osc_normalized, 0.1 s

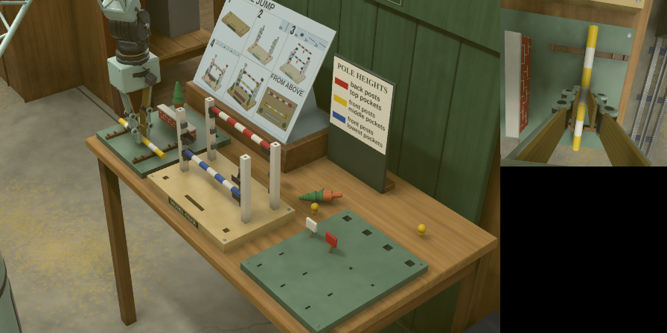R 720 501 833, 0 1 -100, -100 0 0, 14. Camera -105 -1128 1938, 50 66 -56, 80 -60 -1

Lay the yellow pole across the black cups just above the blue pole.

[0.001, 0.000, 0.034, 0.000, 0.000, 0.000, 1.00]
